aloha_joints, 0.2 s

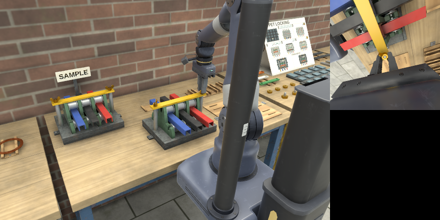R joints 19 16 101 0 62 76, 399 -115 166, 0 0 -100, 100 -8 0, 19. Torso joints 484. Base. Camera -390 533 633, 75 -44 -50, -50 -86 0
[0.326, 0.285, 1.767, -0.002, 1.090, 1.321, 0.17, 0.484, 0.000, 0.000, 0.000]

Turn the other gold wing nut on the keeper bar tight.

[0.330, 0.282, 1.768, 0.005, 1.086, 1.331, 0.42, 0.484, 0.000, 0.000, 0.000]
